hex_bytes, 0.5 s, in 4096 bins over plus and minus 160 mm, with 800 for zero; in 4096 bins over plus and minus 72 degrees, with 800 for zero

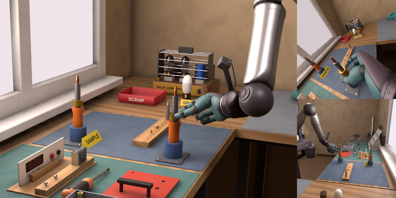R 93 347 1230, -86 45 24, 27 0 96, 21, tips 15 22 124, 15 72 125, 6 44 74, -10 40 65, -21 39 60. Camera 471, 1 25 97, 100 -2 0

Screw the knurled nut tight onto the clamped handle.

80B7C3927B9180863AC8B800800800800800800800800800800800800800800800
